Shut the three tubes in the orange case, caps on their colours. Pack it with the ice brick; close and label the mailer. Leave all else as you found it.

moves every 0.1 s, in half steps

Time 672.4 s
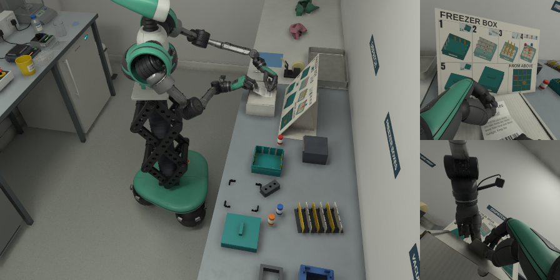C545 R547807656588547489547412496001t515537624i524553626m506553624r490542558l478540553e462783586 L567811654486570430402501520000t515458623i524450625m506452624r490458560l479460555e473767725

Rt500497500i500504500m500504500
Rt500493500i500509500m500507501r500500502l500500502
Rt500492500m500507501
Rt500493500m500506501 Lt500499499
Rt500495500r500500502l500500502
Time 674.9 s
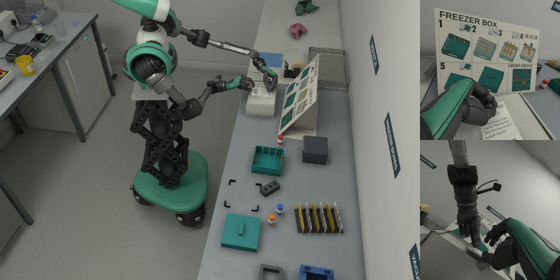C545 R541807658588547489547412496016t515531624i524562626m506562625r490540566l478539559e460784586 L567811654486570430402501520000t516459623i524450625m506452623r490458560l479460555e473767725

hold
hold
hold
hold
R479488504 L500498502t500499499
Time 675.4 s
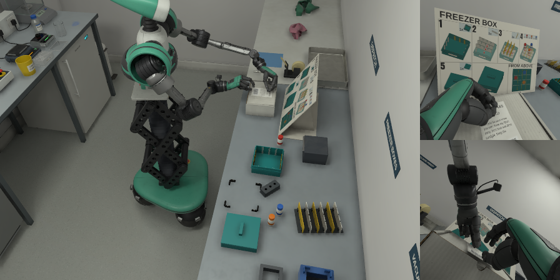C545 R541807658588547489547412496016t515531624i524562626m506562625r490540566l478539559e460784586 L567811654486570430402501520000t516459623i524450625m506452623r490458560l479460555e473767725

R453476508 L498486502502502500500t500502499i500498500m500494502r500501502l500500501
R440470514 L494484501500506490500t500507500i501493500m500489502r500502503l501502503
R438468513 L491490496498514479500t500509501i500489501m500488501r500502504l500501504
R438470513e489506496 L486500497497518475500i500491500l501501503
R438470511 L489500496497518475500m500496500r500500502l500500502
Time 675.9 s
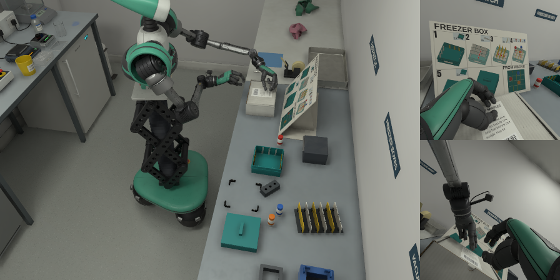C545 R526800661588547489547412496016t515531624i524562626m506562625r490540566l478539559e457787583 L565809653489571431405513530013t515467624i524440625m506438626r490461565l479461559e471768726

R442470512 L489502496497516475500i500499500
R445472511 L489504496499516477500m500501500r500499501
R463480509 L492518498499510485500
L498528500499504494500t500499501m501501500
L498526498
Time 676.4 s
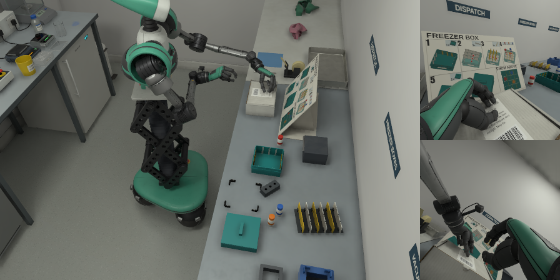C545 R517795663588547489546412496016t515531624i524562626m506562625r490540566l478539559e454788584 L564812653492571430411527537012t517467624i524440625m506440625r490460566l479461559e469772723

L498514500t499500500i500501500m500501500
L498498498t498495498i499503499m500503499r500500499l500500499
L500484502t498492497i499505498m499506498r500500497l501500497
L504482521t499494498m500505498e504486519
L507492542t499505502i500497501m500497501r500500502l500500501
